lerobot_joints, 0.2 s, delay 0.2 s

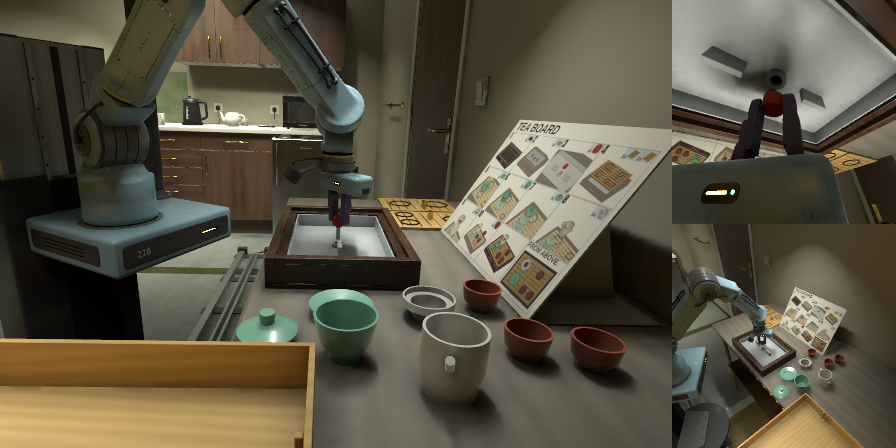R joints 8 39 33 111 -44 47 -37, 520 128 895, -1 0 -100, -93 36 1, 22. Torso joints 509. Base. Camera 855 -548 1098, -42 86 -28, 89 45 3
{"j1.pos": 8.1, "j2.pos": 39.0, "j3.pos": 32.7, "j4.pos": 110.5, "j5.pos": -43.8, "j6.pos": 46.6, "j7.pos": -37.0, "grip.pos": 31, "t1.pos": 508.5, "forward.pos": 0.0, "left.pos": 0.0, "turn_left.pos": 0.0}

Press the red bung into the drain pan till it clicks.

{"j1.pos": 8.0, "j2.pos": 39.2, "j3.pos": 32.5, "j4.pos": 110.6, "j5.pos": -43.9, "j6.pos": 46.3, "j7.pos": -36.7, "grip.pos": 0, "t1.pos": 508.5, "forward.pos": 0.0, "left.pos": 0.1, "turn_left.pos": 0.0}
